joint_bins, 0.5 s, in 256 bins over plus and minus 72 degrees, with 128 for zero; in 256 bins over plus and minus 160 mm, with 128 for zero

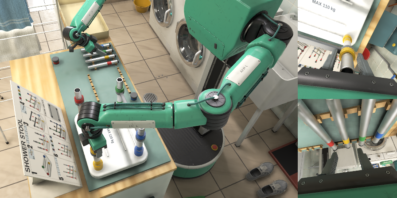R joints 59 58 -85 81 -78 104 -146, 442 -427 921, -69 14 -71, -19 -98 0, 50. L joints 85 18 -94 53 89 -82 -146, 770 154 1037, 0 0 -100, 4 100 0, 50. Torso joints 778. Base. Camera 921 592 1906, -41 -48 -78, -82 56 8

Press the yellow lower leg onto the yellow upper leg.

122 122 127 118 125 122 123 79 128 128 128 128 128 128 128 117 128 128 128 128
